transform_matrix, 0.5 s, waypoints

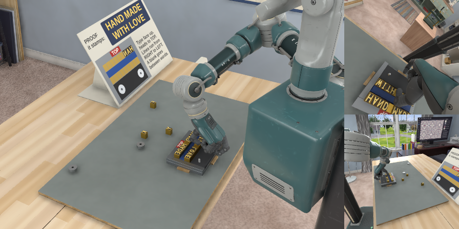R 363 -64 42, 22 8 -97, -92 -31 -23, 29, tips 16 16 107, 16 77 108, 6 44 65, -10 42 58, -22 41 52. Camera -283 707 885, 59 -57 -58, -70 -72 0
matrix: 0.316 -0.923 0.217 0.363 -0.949 -0.307 0.075 -0.064 -0.003 -0.230 -0.973 0.042; gripper: 0.029; thumb: 0.016 0.016 0.107; index: 0.016 0.077 0.108; middle: 0.006 0.044 0.065; ring: -0.010 0.042 0.058; little: -0.022 0.041 0.052

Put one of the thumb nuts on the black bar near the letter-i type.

matrix: 0.316 -0.929 0.192 0.364 -0.949 -0.310 0.064 -0.065 0.000 -0.202 -0.979 0.051; gripper: 0.031; thumb: 0.015 0.016 0.107; index: 0.015 0.078 0.108; middle: 0.006 0.044 0.075; ring: -0.010 0.041 0.064; little: -0.022 0.039 0.058
